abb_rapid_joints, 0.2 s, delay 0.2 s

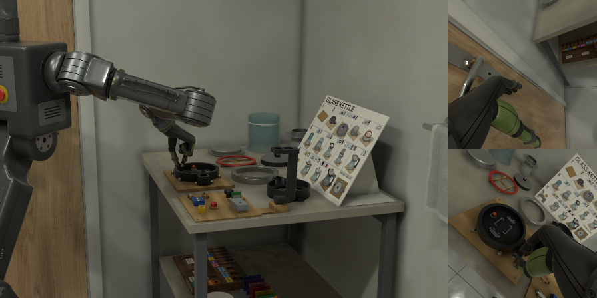R joints 55 61 -76 122 31 -87 98, 439 -291 79, 0 2 -100, 82 -57 -1, 0, tips 16 35 125, 17 54 125, 6 45 63, -10 43 56, -22 42 51. L joints 12 33 0 121 36 -91 5, 443 285 115, -1 3 -100, -97 23 2, 96, tips 15 12 123, 21 -106 124, 4 -106 125, -13 -107 122, -28 -104 102. Torso joints 455. Base. Camera -1308 -1301 623, 87 43 -24, 44 -90 0
T_ROB_R: MoveAbsJ [55.3,61.3,-76.5,121.9,30.7,-87.4,97.9], vmax, fine, tool0;
T_ROB_R: g_MoveTo 0.0;
T_ROB_R: Set_thumb [16.3,35.0,124.8];
T_ROB_R: Set_index [16.8,53.8,125.4];
T_ROB_R: Set_middle [6.2,44.9,62.7];
T_ROB_R: Set_ring [-10.3,42.9,56.0];
T_ROB_R: Set_little [-21.9,41.7,50.5];
T_ROB_L: MoveAbsJ [11.5,33.2,-0.3,121.1,36.0,-90.7,5.3], vmax, fine, tool0;
T_ROB_L: g_MoveTo 96.0;
T_ROB_L: Set_thumb [15.1,12.0,123.1];
T_ROB_L: Set_index [21.1,-105.7,124.2];
T_ROB_L: Set_middle [4.0,-106.2,125.3];
T_ROB_L: Set_ring [-12.5,-106.9,121.6];
T_ROB_L: Set_little [-28.0,-104.4,102.2];
Set_torso [455.1];
Set_base [0.0,0.0,0.0];

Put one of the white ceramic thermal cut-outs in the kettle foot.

T_ROB_R: MoveAbsJ [56.7,48.3,-74.8,107.3,30.5,-93.2,102.2], vmax, fine, tool0;
T_ROB_R: Set_thumb [18.4,47.2,121.3];
T_ROB_R: Set_index [17.8,42.9,121.4];
T_ROB_R: Set_middle [6.1,44.6,63.0];
T_ROB_R: Set_ring [-10.6,42.4,55.7];
T_ROB_R: Set_little [-21.2,40.9,51.0];
T_ROB_L: MoveAbsJ [11.7,33.2,-0.3,120.9,36.4,-90.9,5.3], vmax, fine, tool0;
T_ROB_L: Set_thumb [15.0,12.0,123.1];
T_ROB_L: Set_ring [-12.6,-106.9,121.5];
T_ROB_L: Set_little [-28.2,-104.3,102.2];
